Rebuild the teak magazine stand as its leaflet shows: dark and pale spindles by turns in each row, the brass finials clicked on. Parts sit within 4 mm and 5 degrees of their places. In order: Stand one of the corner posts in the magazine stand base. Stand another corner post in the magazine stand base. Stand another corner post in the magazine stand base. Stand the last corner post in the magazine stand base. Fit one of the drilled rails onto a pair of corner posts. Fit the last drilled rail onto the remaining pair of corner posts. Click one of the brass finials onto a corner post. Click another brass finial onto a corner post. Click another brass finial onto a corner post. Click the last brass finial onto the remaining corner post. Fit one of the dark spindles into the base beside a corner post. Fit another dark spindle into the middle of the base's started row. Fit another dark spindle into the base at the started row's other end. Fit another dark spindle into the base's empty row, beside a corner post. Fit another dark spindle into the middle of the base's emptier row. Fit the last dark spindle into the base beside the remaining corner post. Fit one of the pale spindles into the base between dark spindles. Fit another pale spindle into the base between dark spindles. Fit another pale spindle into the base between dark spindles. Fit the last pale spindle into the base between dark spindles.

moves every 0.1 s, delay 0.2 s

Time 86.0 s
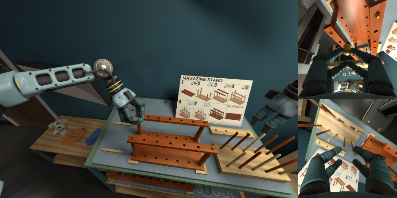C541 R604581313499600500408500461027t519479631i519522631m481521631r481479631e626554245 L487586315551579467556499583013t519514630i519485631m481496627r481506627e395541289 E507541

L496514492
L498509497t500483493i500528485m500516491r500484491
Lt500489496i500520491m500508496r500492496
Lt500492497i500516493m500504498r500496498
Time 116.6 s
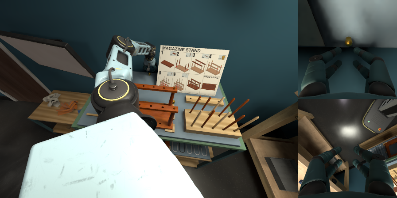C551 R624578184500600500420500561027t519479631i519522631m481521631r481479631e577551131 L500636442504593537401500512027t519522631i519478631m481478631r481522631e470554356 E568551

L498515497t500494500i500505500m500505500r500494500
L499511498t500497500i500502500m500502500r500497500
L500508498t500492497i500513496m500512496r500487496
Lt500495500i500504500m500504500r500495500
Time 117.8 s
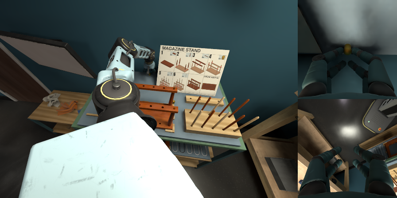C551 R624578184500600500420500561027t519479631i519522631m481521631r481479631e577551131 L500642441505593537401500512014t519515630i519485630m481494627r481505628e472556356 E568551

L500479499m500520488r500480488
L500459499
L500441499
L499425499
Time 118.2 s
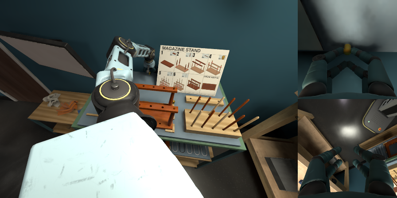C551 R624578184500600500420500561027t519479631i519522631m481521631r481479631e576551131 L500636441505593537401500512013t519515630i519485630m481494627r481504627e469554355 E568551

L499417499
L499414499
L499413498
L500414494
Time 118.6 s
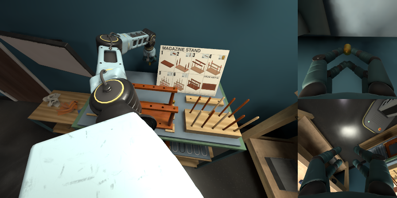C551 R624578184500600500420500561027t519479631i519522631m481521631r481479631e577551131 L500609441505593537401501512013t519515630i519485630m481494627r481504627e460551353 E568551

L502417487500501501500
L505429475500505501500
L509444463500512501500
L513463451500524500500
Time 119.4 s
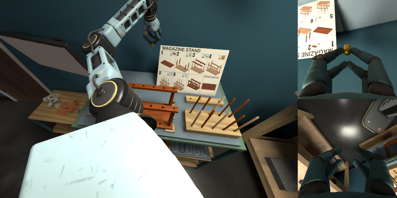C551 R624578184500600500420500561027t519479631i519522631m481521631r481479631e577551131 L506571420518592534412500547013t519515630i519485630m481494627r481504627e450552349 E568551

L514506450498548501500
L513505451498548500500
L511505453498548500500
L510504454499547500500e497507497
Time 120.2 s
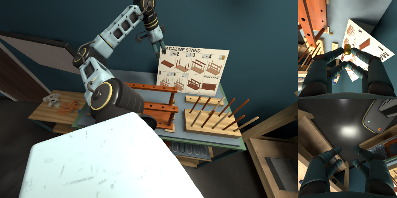C551 R625578184500600500420500561027t519479631i519522631m481521631r481479631e577551131 L515575387537593500503499600013t519515630i519485630m481494627r481504627e443560344 E568551

L507504457498547500500e506500504
L505504457498547500500
L505504458499547500500
L505504458499548500500
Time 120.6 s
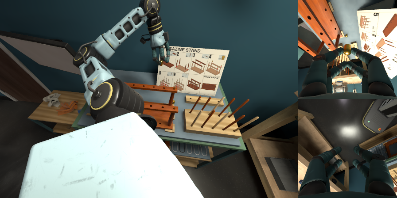C551 R625578184500600500420500561027t519479631i519522631m481521631r481479631e577551131 L518577372531593480555499584013t519515630i519485630m481494627r481504627e444559345 E568551

L505504458499548500500
L504504457499547500500
L504505457499547500500e515493509
L504505456499547500500
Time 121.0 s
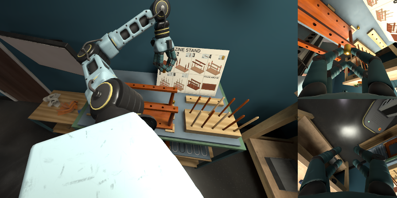C551 R624578184500600500420500561027t519479631i519522631m481521631r481479631e577551131 L520578358516593467591499542013t519515630i519485630m481494627r481504627e447557347 E568551

L504505456499547501500
L505505455499547500500
L505505453499547500500
L507506449499547500500
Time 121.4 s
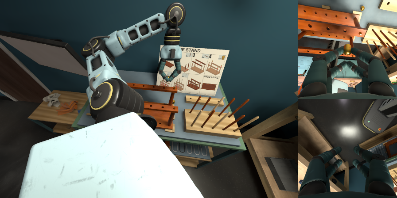C551 R624578184500600500420500561027t519479631i519522631m481521631r481479631e577551131 L521580343495593464599500488013t519515630i519485630m481494627r481504627e452553350 E568551

L507507447499545500500
L507510450499539501500
L506512457499530500500
L504515470499518500500
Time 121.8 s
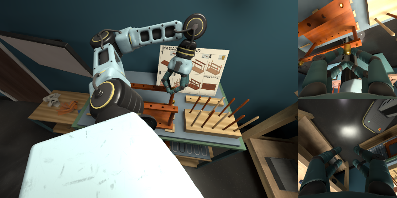C551 R624578184500600500420500561027t519479631i519522631m481521631r481479631e577551131 L524583326477593472579501439013t519515630i519485630m481494627r481504627e462548354 E568551

L502517482
L500514492
L499510497499501500500
hold
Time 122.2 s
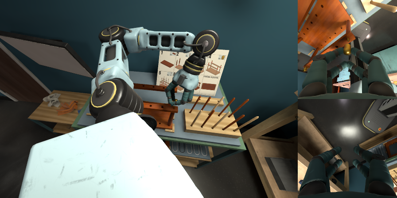C551 R624578184500600501420500561027t519479631i519522631m481521631r481479631e576551131 L525588319473593475568501427013t519515630i519485630m481494627r481504627e468546356 E568551

hold
hold
hold
hold
hold
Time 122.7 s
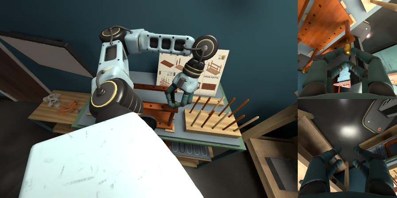C551 R624578184500600501420500561027t519479631i519522631m481521631r481479631e576551131 L525589319472593475568500427013t519515630i519485630m481494627r481504627e468546356 E568551

L499500500
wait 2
L499501500
L499503501
L499505501i500532482
L500506501
L500506500
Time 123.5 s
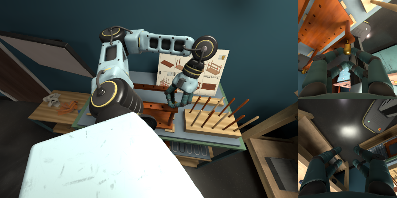C551 R624578184500600501420500561027t519479631i519522631m481521631r481479631e576551131 L525590319472593475568501427013t519515630i519485630m481494627r481504627e468546356 E568551

L500506500
L499506500
L499507500
L499506500
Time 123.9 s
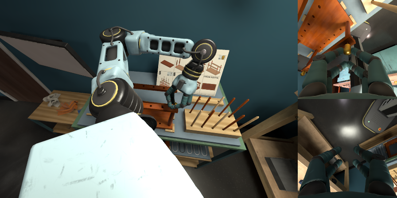C551 R624578184500600501420500561027t519479631i519522631m481521631r481479631e576551131 L525593319472593475568501427013t519515630i519485630m481494627r481504627e468547356 E568551

L499506499
L499504499t500490497i500517493m500511495r500490495
Lt500499500i500499500m500499500r500499500
Lt500502500i500498500m500498500r500502500
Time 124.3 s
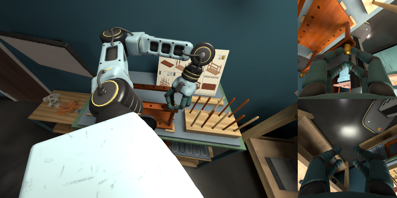C551 R624578184500600501420500561027t519479631i519522631m481521631r481479631e576551131 L525595319472593475568501427013t519515630i519485630m481494627r481504627e468547356 E568551

Lt500504500i500496500m500496500r500504500
hold
hold
Lm500496501r500506501
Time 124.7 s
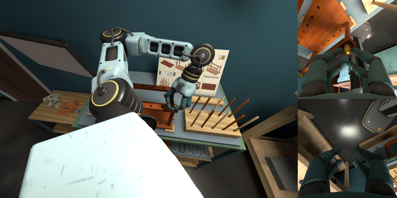C551 R624578184500600500420500561027t519479631i519522631m481521631r481479631e576551131 L525595319472593475568500427022t519519631i519481631m481490628r481508628e468547356 E568551

Lm500493502r500508502
Lm500492502r500509502
Lt500501500i500499500m500493502r500508502
Lm500495502
hold
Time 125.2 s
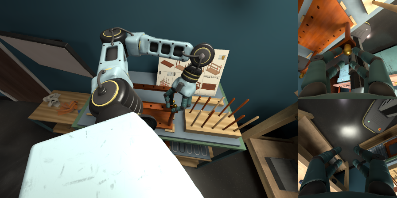C551 R624578184500600501420500561027t519479631i519522631m481521631r481479631e576551131 L525595319472593475568500427023t519519631i519480631m481484629r481516630e468547356 E568551

Lm500498501r500502501
hold
L499498500
L499496500
L498492499t500496500i500504500m500505500r500495500
L498490499
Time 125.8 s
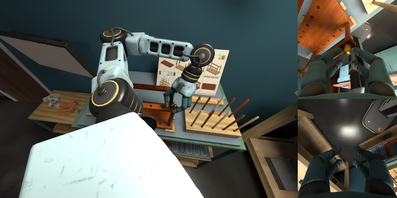C551 R624578184500600501420500561027t519479631i519522631m481521631r481479631e576551131 L525595319472593475568501427025t519520631i519479631m481480631r481520631e468547356 E568551

L498489499m500505500r500495500
L499490499t500496500i500504500m500505500r500495500
L499492499t500496500i500504500m500505500r500495500
L499495499i500504500m500505500r500495500
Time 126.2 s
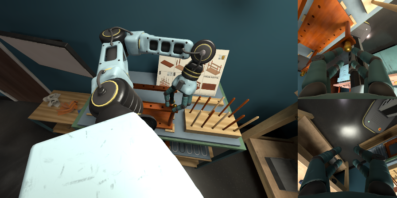C551 R624578184500600501420500561027t519479631i519522631m481521631r481479631e577551131 L525591319473593475568500427017t519517631i519483631m481485631r481516631e467547356 E568551

Lt500496500i500504500m500505500r500495500
L499501500t500496500i500504500m500505500r500495500
L499504500i500504500m500505500r500495500
L499506500t500496500i500504500m500505500r500495500
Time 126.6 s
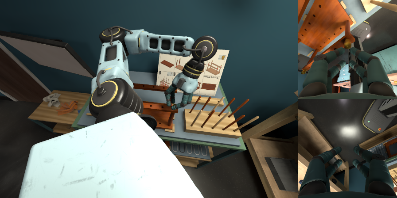C551 R624578184500600501420500561027t519479631i519522631m481521631r481479631e576551131 L525590319472593475568500427008t519512631i519487631m481490631r481510631e468546356 E568551

L499507500t500496500i500504500r500496500
L499507500t500498501i500504501
L499508500t500496498i500508496m500509495r500491495
L498509500i500508496r500491495
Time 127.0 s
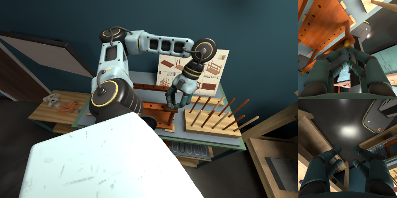C551 R624578184500600501420500561027t519479631i519522631m481521631r481479631e577551131 L525591319472593475568500427002t519508631i519490631m481493632r481507632e468547356 E568551

L498509500
Lm500508496
hold
hold
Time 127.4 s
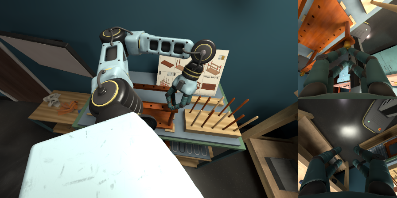C551 R625578184500600501420500561027t519479631i519522631m481521631r481479631e577551132 L526592319473593476568500427002t518509630i519490630m481494631r481506631e468547356 E568551

L498500501t500498499i500504499m500504498r500496498
L498490502t500501500i500501500m500500499r500500501
L500475508t500502500i500498500m500498500r500502500
L503461515499499501500t500505500i500495500m500496500r500504500e504488499
L508462529496496503500t500512501i500487501m500486500r500514499
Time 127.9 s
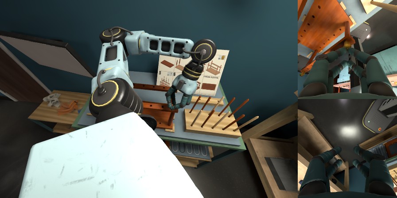C551 R625578184500600500420500561027t519479631i519522631m481521631r481479631e577551131 L525590319473593475568501427001t518509630i519491630m481493631r481507631e468546356 E568551

L513471543494492506500i500489501m500486500r500514500
L517484554491488509500t500508501
L519494558489486510500e521488501
L519504559489485510500e526487501
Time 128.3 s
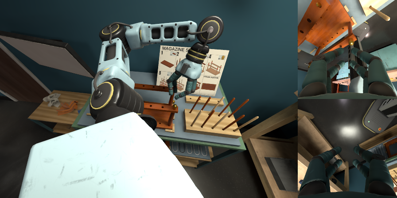C551 R624578184500600501420500561027t519479631i519522631m481521631r481479631e577551132 L529579330471590469572499431022t519519631i519481631m481482631r481518631e471543356 E568551

L518512558490486508500t500501500i500499500e530484500
L515525553493489506500e533490500
L512538546496493504500e533496499
L508550534
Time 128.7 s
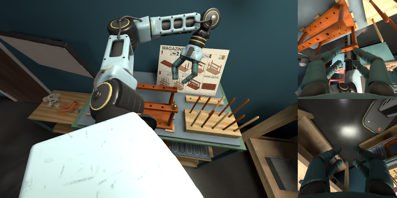C551 R624578184500600500420500561027t519479631i519522631m481521631r481479631e576551131 L535580349468581451583499445027t519521631i519478631m481478631r481522631e480539356 E568551

L506558522
L503563511501500499500
L500565505
L499566502
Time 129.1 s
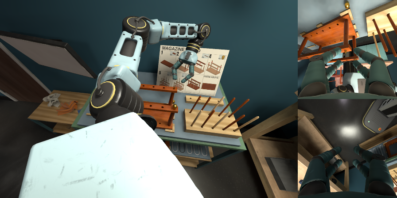C551 R624578184500600500420500561027t519479631i519522631m481521631r481479631e576551131 L538597361468578447586500448027t519522631i519478631m481478631r481522631e489542356 E568551

L498565500
L499561500
L499554499
L499541500
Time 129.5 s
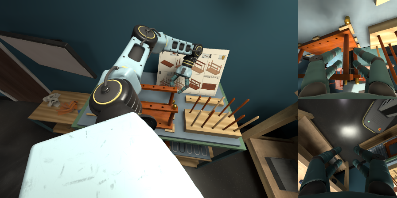C551 R624578184500600500420500561027t519479631i519522631m481521631r481479631e576551131 L538619361468578446586500448027t519522631i519478631m481478631r481522631e494549356 E568551

L499529499
L499517500
L499509499
L499504499
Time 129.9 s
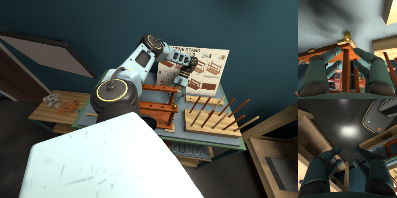C551 R624578184500600500420500561027t519479631i519522631m481521631r481479631e576551131 L538633361468578447586500448027t519522631i519478631m481478631r481522631e498554355 E568551

hold
hold
hold
L499504500
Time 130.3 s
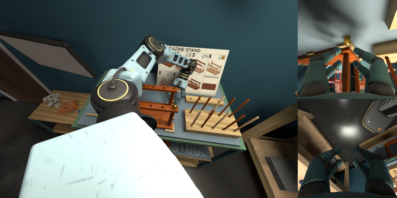C551 R624578184500600500420500561027t519479631i519522631m481521631r481479631e576551131 L538635361468579447586500448027t519522631i519478631m481478631r481522631e498555355 E568551

L499510500
L499515500
L499515499t500495500i500506500m500505500r500494500
L499512499t500490500i500510500m500510500
L499508499t500493500i500505500
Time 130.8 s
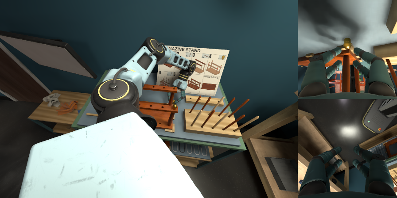C551 R624578184500600500420500561027t519479631i519522631m481521631r481479631e576551131 L538639362468579447586500448027t519522631i519478631m481478631r481522631e500557354 E568551

Lt500495500i500505500m500504500r500494500
Lt500499500i500503499r500498500
Lt500491496i500515494m500510495r500487495
Lt500484493i500525488m500521489r500478489
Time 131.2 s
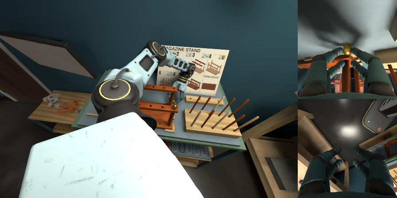C551 R624578184500600501420500561027t519479631i519522631m481521631r481479631e576551131 L538641362469579447586500448017t518516631i519482632m481486631r481515631e501558354 E568551

Lt500487494i500520491m500516492r500484492
Lt500491497i500515494m500505498r500495498
Li500515494
Lr500496498
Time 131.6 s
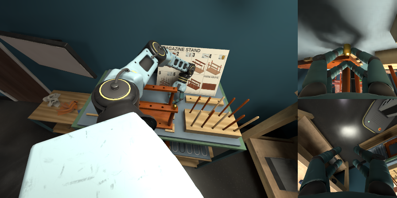C551 R624578184500600500420500561027t519479631i519522631m481521631r481479631e576551131 L538641361468579447586500448014t518514630i519484631m481494627r481506628e501558354 E568551

hold
L499495500
L499488500
L499473499
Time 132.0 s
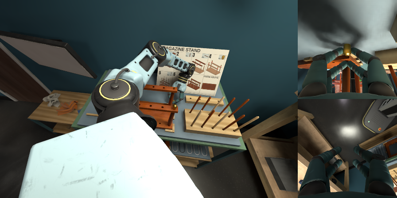C551 R624578184500600500420500561027t519479631i519522631m481521631r481479631e576551131 L538641362469579447586500448014t518515631i519484631m481494627r481506628e501558354 E568551

L499457499
L499444499t500490496i500517493m500506497r500494497
L499437499t500488495i500520492m500509496r500491496
L499434499t500486494i500523490m500512494r500488494
